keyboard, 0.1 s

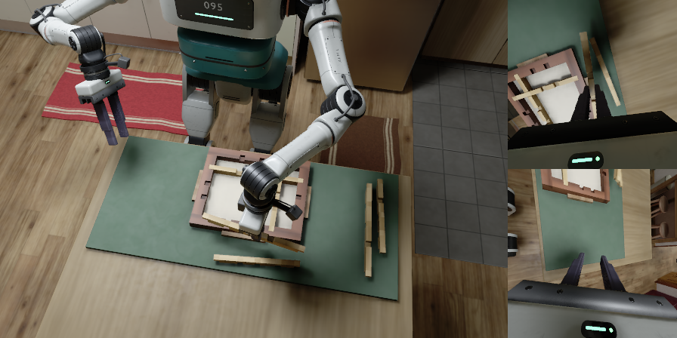R -361 980 700, 17 85 -51, -36 -43 -83, 40. L 14 1034 447, 0 100 0, -34 0 -94, 13. Base. Camera 1132, 0 85 52, 100 0 0

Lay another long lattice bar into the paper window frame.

L> a2 w8 e9 x13
